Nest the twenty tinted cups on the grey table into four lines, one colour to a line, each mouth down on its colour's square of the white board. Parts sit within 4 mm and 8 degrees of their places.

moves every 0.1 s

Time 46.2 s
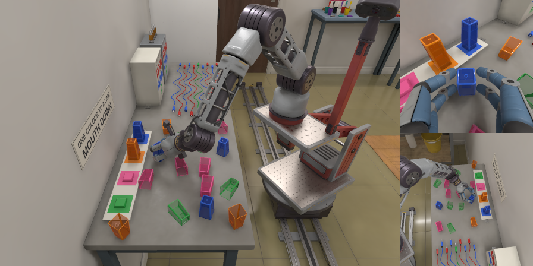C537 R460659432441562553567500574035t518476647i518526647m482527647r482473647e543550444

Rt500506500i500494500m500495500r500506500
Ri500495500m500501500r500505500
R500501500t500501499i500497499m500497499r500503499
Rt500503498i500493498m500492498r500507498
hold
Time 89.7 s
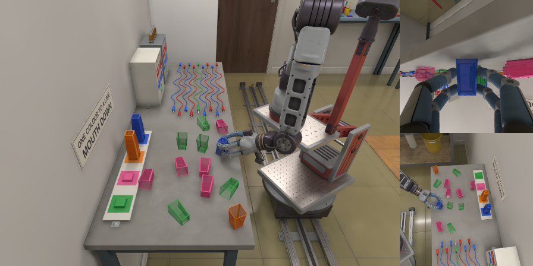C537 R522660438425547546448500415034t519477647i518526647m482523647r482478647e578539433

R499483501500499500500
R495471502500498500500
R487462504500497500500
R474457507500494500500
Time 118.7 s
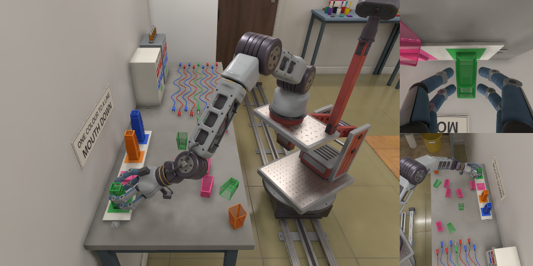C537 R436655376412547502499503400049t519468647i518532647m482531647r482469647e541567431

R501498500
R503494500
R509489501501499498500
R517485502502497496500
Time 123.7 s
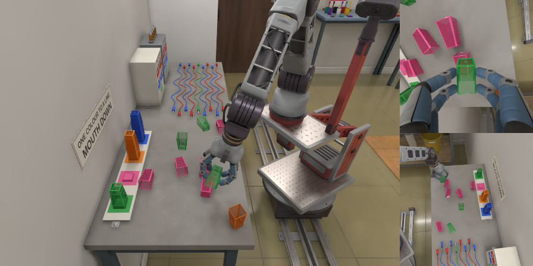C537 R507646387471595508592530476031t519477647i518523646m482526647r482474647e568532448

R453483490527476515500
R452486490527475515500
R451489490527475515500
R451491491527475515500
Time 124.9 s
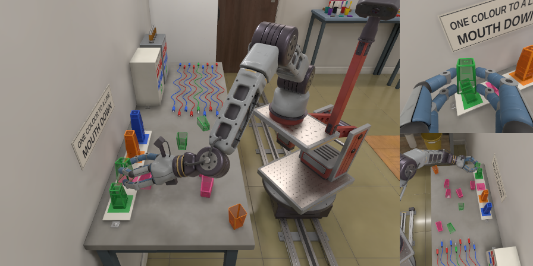C537 R445634377405527515521518596031t519477647i518523646m482526647r482474647e549560429

R477510497517483509500
R486512499512489506500
R494511500507494503500
hold
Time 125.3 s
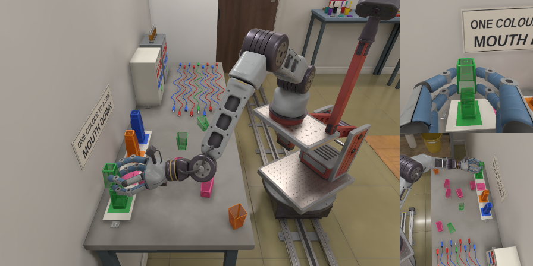C537 R438638376401516502502500600031t519477647i518523646m482526647r482474647e544564430

R500501500500499500500
R500500500
hold
R501503500500499499500
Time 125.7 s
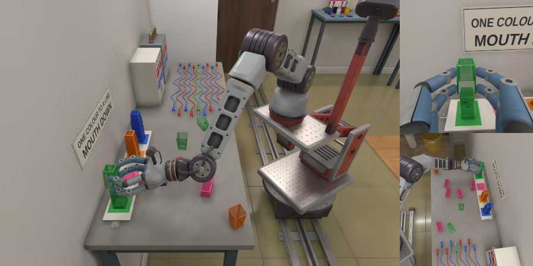C537 R438638376401516501501500600031t519477647i518523646m482526647r482474647e544564430

R502508500501499498500
R502515500
R501523500
R500527500
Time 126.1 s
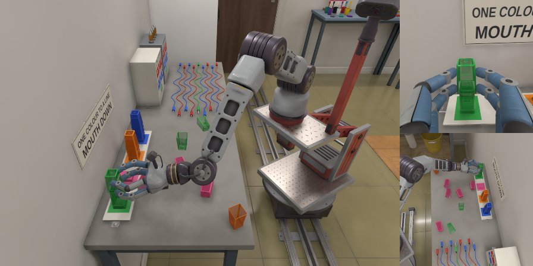C537 R438644376402518501500499600031t519477647i518523646m482526647r482474647e543567429

R500525500
R500519500
R500512500
R500507500
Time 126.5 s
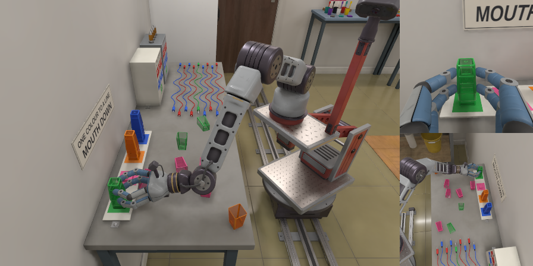C537 R438652376402518501500500600031t519477647i518523646m482526647r482474647e541572426

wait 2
Ri500494499m500492498
R500500500t500502499i500497499m500496499r500504499
R500501500t500499500i500500499m500500501r500499500
Ri500501500m500501500
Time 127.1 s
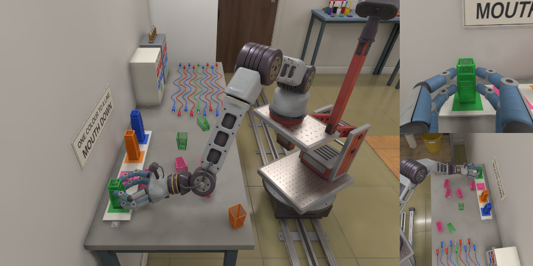C537 R438653376402518501500500600033t519476646i518524646m482527647r482473647e541573426

Rt500499500r500499500
Rt500499500i500501500m500501499r500499500
Rt500498500i500501500m500502500r500498500
Rt500494500i500505500m500505500r500495500
Rt500491500i500509500m500508500r500492500
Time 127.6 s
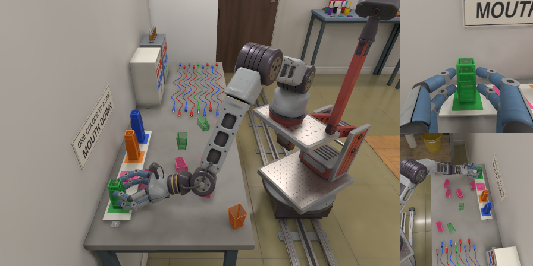C537 R438653376402518501500500600038t519473647i518526646m482529647r482471647e541573426

Rt500490500i500511500m500509500r500491500
R501498500m500506500r500494500
R503495500
R506488500499500500500
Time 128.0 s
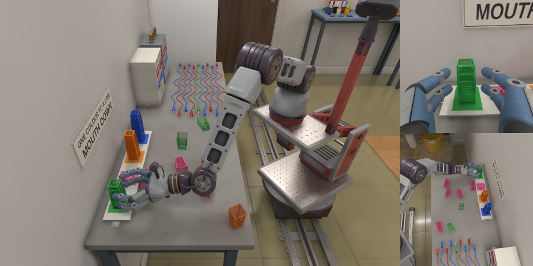C537 R439653376402518501500500600057t519464647i518536646m482537647r482463647e542572426

R511480501499501499500
R514473503496505496500
R513471506489514490500
R509473509482521484500
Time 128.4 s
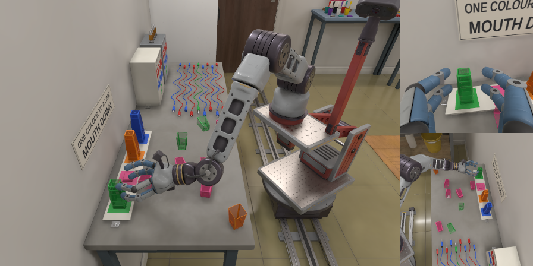C537 R444642378403525508510507599058t519463647i518537646m482537647r482463647e547563429

R507479512479525480500
R505485515477528479500
R504492516476529478500
R504495518476529478500
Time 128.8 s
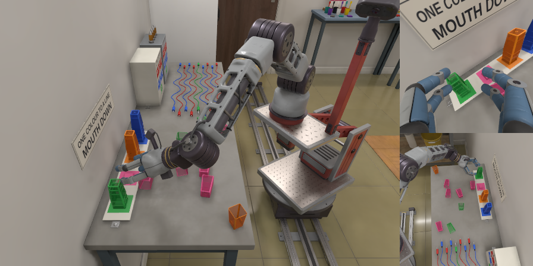C537 R446637383419552527546527585058t519463647i518537646m482537647r482463647e548557432

R504498519476529477500
R503502519476529477500
R502507519476529477500
R502512520475529477500
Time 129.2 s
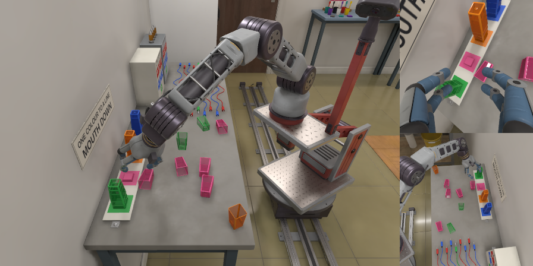C537 R449637391454584530584530546058t519463647i518537646m482537647r482463647e540558439

R502518520475529477500
R501524519477528478500
R500532515481523482500
R500533510487516487500
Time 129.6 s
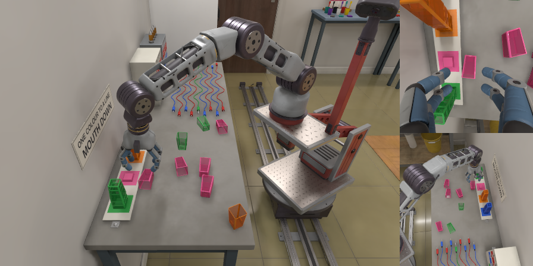C537 R451648399494600506600506497058t519463647i518537646m482537647r482463647e529561449

R500528504493508494500
R500520501498503498500
R501510500
R500504501500500500500
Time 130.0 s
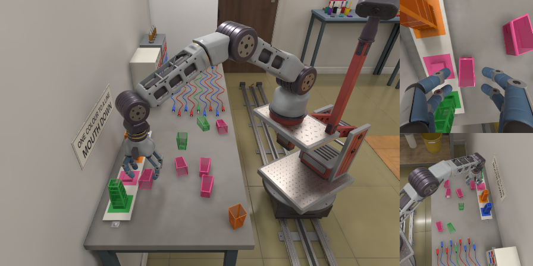C537 R451656400500600500599500489058t519463647i518537646m482537647r482463647e526564450

hold
R500500500
R500500500t500503500i500497500m500497500r500503500
R501503501t500505500i500495500m500495500r500505500
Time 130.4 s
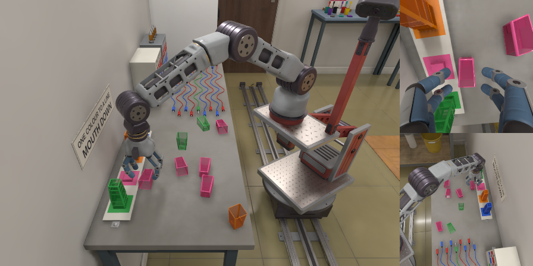C537 R451657400500600500599500489056t519464647i518536646m482536647r482464647e526564450

R501506501m500495500r500505500
R500509501t500505500i500495500m500495500r500505500
R500510500t500505500i500495500m500495500r500506500
R500510500t500505500i500495500m500495500r500506500
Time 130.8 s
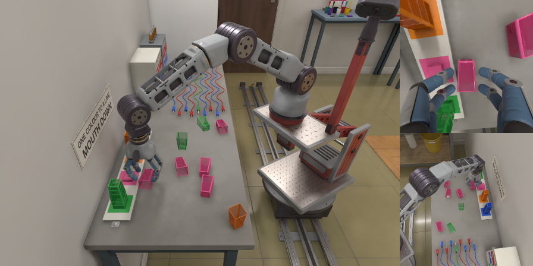C537 R451660400500600500599500489044t519471647i518530646m482530647r482470647e525565450

R500508500t500505500i500495500m500494500r500506500
R500506500t500505500i500495500m500494500r500506500
R500504500t500505500i500495500m500494500r500506500
Rt500505500i500496500m500500499r500501499
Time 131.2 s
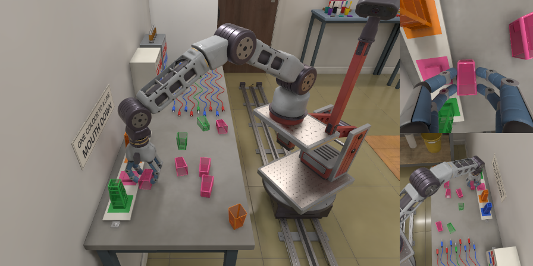C537 R451662400500600500599500489033t519476647i518525646m482527647r482474647e525566449

Rt499500500i500496500m500500499
Rt500503499i500496499m500493498r500507498
Rt500505498i500494498m500489498r500510498
Rm500490498
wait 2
R504496500500501500500
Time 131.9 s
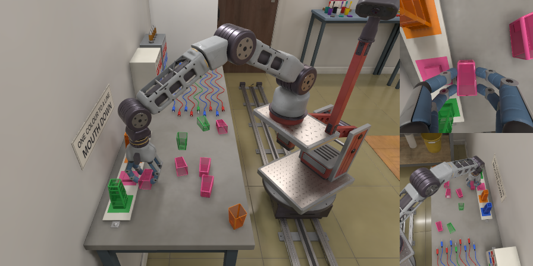C537 R451663400500600500599500489031t519477646i518524646m482526647r482475647e525566449

R509493499500503500500
R515494498500505500500
R518500497500506500500
R513503498500504501500
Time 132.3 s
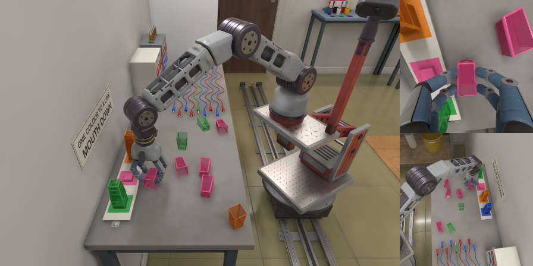C537 R457661400500600500599500483031t519477646i518524646m482526647r482475647e528561450

R505505499500502500500
hold
R499502500
hold
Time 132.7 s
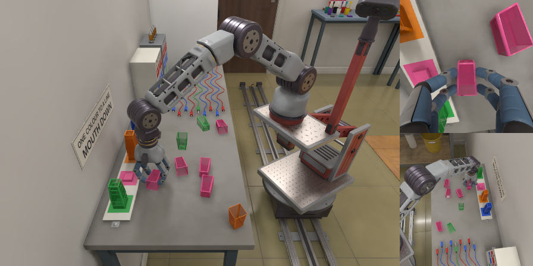C537 R458662399500600500598500481031t519477646i518524646m482526647r482475647e529561449

hold
R500500500t500503499i500496499m500494499r500506499
R500501500t500501500i500498500m500498500r500502500
Rt500499500i500501500m500501500r500499500
hold
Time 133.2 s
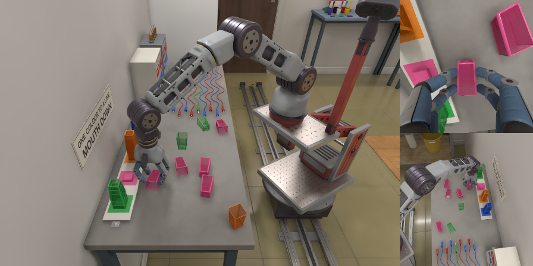C537 R458662399500600500598500481033t519476647i518525646m482528647r482474647e529561449

Rt500499500i500501500m500501500r500499500
Rt500499500i500501500m500501500r500499500
Rt500497500i500503500m500503500r500497500
Rt500493500i500507500m500506500r500494500
R500499500t500490500i500510500m500509500r500491500
R500496500t500491500i500509500m500508500r500492500
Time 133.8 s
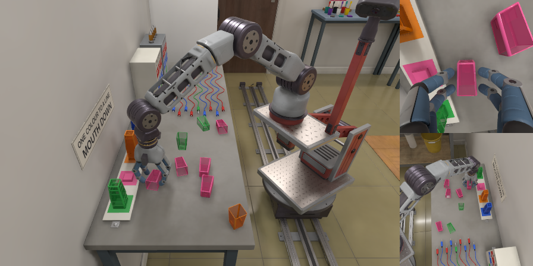C537 R458663399500600500598500481047t519469647i518531646m482533647r482468647e529561449

R500491500t500494500m500504500
R500486502495499500500
R501482505488498500500
R502484509482499501500
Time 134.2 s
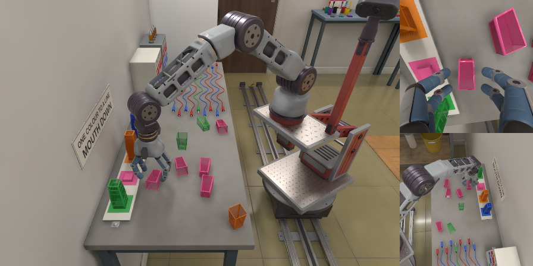C537 R458657400500600492598499483058t519463647i518537646m482537647r482463647e530556453

R503490510479500503500
R502496509483501504500
R501500507489501504500
R501502503494501502500
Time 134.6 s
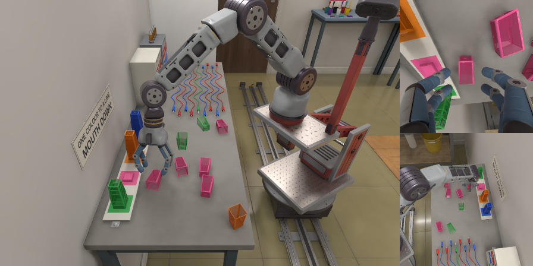C537 R459655403495595469598500482058t519463647i518537646m482537647r482463647e533546462

hold
R500501500
hold
Rt500501500i500499500m500498500r500502500
R500504499t500505500i500495500m500495500r500505500
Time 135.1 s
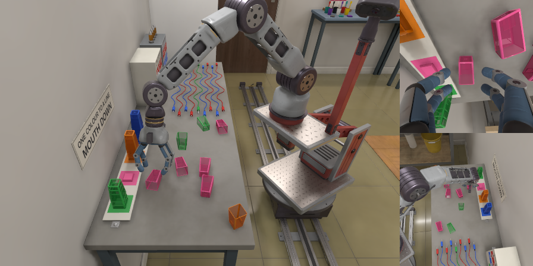C537 R459655403494594467598500482058t519463647i518537646m482537647r482463647e533546463

R499509499
R499514498t500505500i500495500m500495500r500506500
R499517498t500505500i500495500m500495500r500506500
R500517497t500505500i500495500m500495500r500506500
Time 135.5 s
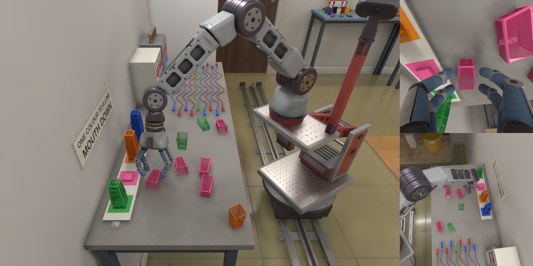C537 R459659403494594467598500482048t519469647i518532646m482532647r482469647e531549462

R500515498t500505500i500495500m500494500r500506500
R500510498t500505500i500495500m500494500r500506500
R500507499t500505500i500495500m500494500r500506500
Rt500505500i500495500m500499499r500501499
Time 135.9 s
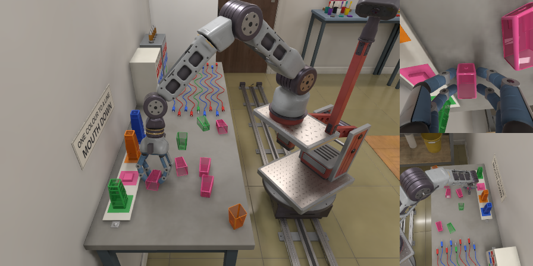C537 R459665402494594467598500482034t519476647i518525646m482526647r482475647e530551460

R500502500t500505500i500496500m500500499r500501499
Rt500501500i500499500m500496499r500504499
Rt500504498i500494498m500490498r500510498
Rt500504498i500493498
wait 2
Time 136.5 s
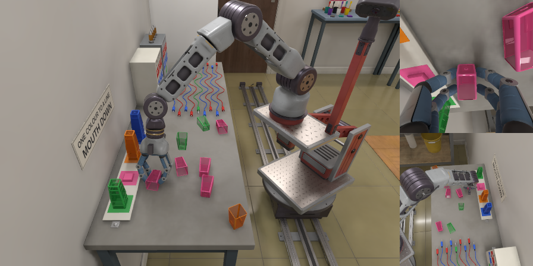C537 R459665402494594467598500482030t519478646i518523646m482526647r482476647e530551460

R499493500502499502500
R498486499504496504500
R497479499509491508500
R494479500514487511500
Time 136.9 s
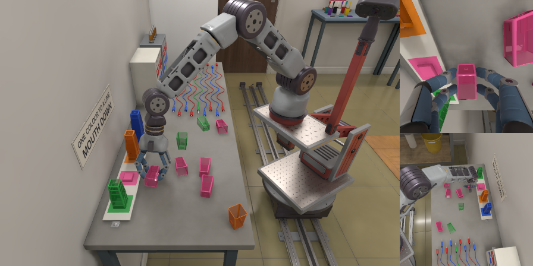C537 R457659402489596475599509491030t519478646i518523646m482526647r482476647e532549460

R492479499519483516500
R489482499523479519500
R488484498525477521500
R486488499526477522500
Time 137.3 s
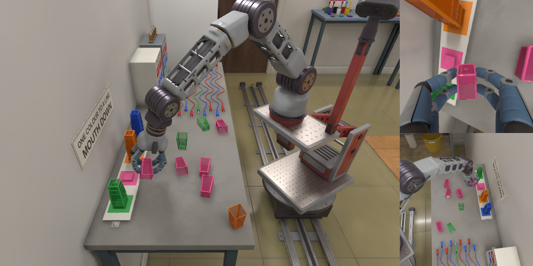C537 R452652402466594500590532528030t519478646i518523646m482526647r482476647e538547454

R487491500526477522500
R487494500525477521500
R487497500525478521500
R487499501525478521500
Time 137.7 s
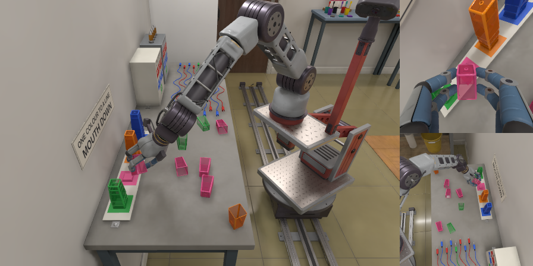C537 R445649403437576516563538568030t519478646i518523646m482526647r482476647e542548447

R487501502524478521500
R487503503524478521500
R487505502524478521500
R487505501524478520500
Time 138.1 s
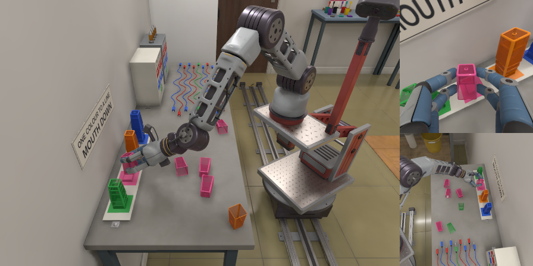C537 R439649404414549513527522594030t519478646i518523646m482526647r482476647e542552443

R489508501522480518500
R491509501518483516500
R495511501513487512500
R497511500508492508500
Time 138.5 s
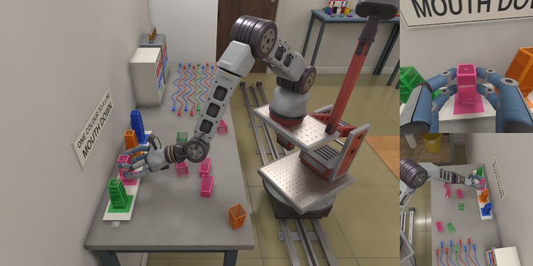C537 R436652404405530503504504600030t519478646i518523646m482526647r482476647e538558441

R499507500504496504500
R499503500
hold
hold
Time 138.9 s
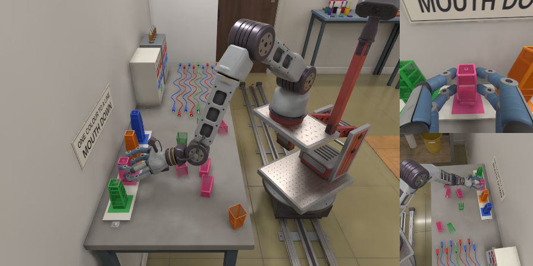C537 R436654404404527501501500600030t519478646i518523646m482526647r482476647e536560440

R501503500500500499500
R502506500500499498500
R501510500
R500511501
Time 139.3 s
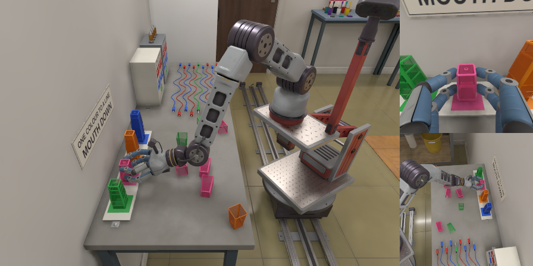C537 R436657404404528500500500600030t519478646i518523646m482526647r482476647e536561440

R500510500
R500506500
R500504500
R500502500
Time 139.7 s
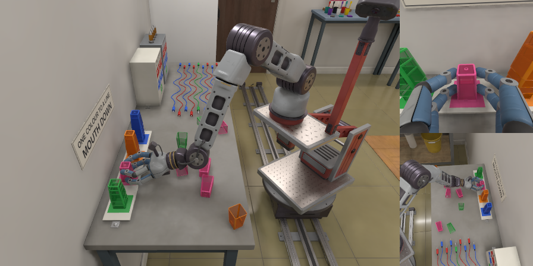C537 R436660404404528500500500600030t519478646i518523646m482526647r482476647e535563439

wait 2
Rt500503499i500495499m500494499r500506499
R500501500t500501500i500498500m500498500r500502500
Rt500499500i500501500m500501500r500499500
hold
Rt500499500i500501500m500501500r500499500
Rt500499500i500501500r500499500
Rt500497500i500503500m500503500r500497500
Rt500493500i500507500m500506500r500494500
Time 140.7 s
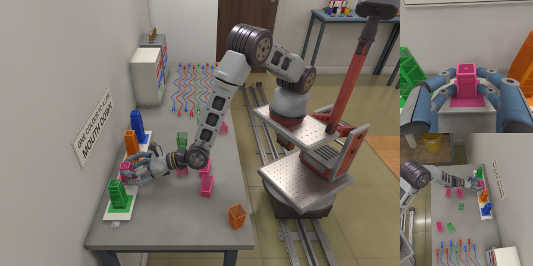C537 R436660404404528500500500600036t519474647i518526647m482529647r482472647e535563439

Rt500490500i500510500m500509500r500491500
R501497500t500490500i500509500m500509499r500491499
R503494500i500506500m500505499
R509489499499503499500m500502500
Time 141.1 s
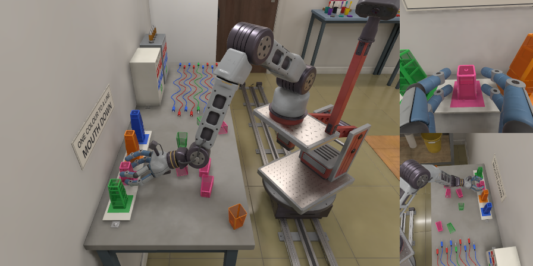C537 R437658404404528500500500600056t519464647i518536647m482537646r482463646e536562439

R515485498497507498500i500502500r500499500
R522483495495514496500
R528487492492521493500
R534491488490526491500
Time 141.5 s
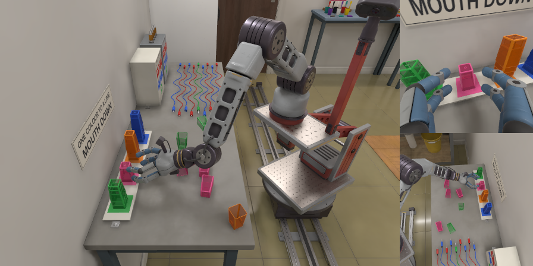C537 R447652402409536519524509597058t519463647i518537647m482538647r482463647e543557436

R539493487489529490500
R542495486489530490500
R543496486488531489500
R544497486488532489500
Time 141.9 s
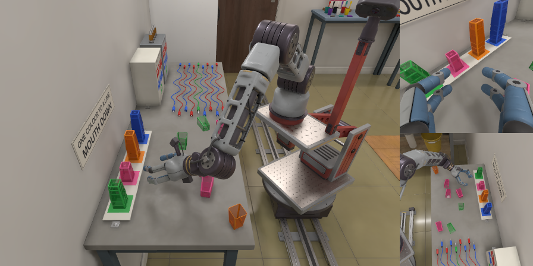C537 R465651397430554547564517575058t519463647i518537647m482538647r482463647e551558429

R544497486488532489500
R544498486488532488500
R544499486487533488500
R544499487487534488500
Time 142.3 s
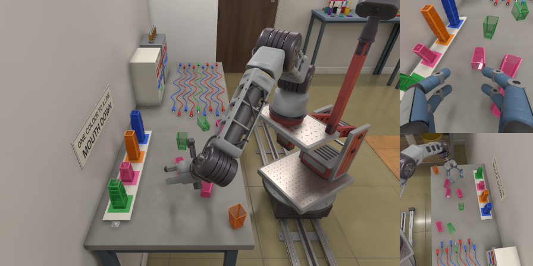C537 R485650391466572560593515535058t519463647i518537647m482538647r482463647e553562425

R542500488487534488500
R537502491488531489500
R530504493490527491500
R520506496493521493500
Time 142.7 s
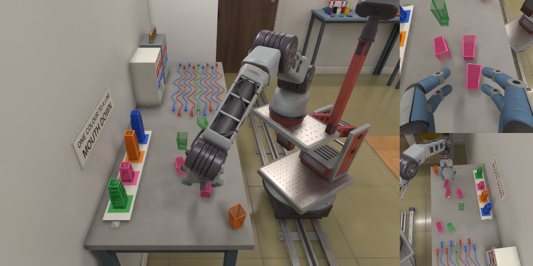C537 R500652387501584554600504493058t519463647i518537647m482538647r482463647e550564425

R511509500495514495500
R504508502497508497500
R502504501
hold
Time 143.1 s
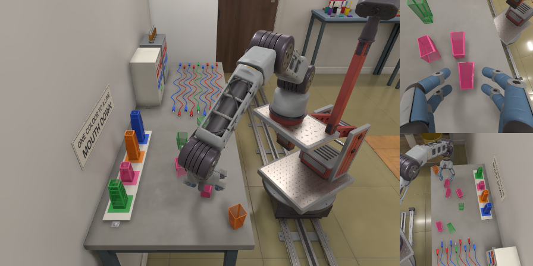C537 R503654387509586551598500483058t519463647i518537647m482538647r482463647e548564427

R500500500
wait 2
R500504501t500502500i500498500m500497500r500502500
R500509502t500505500i500495500m500495500r500505500
R500514504m500495500
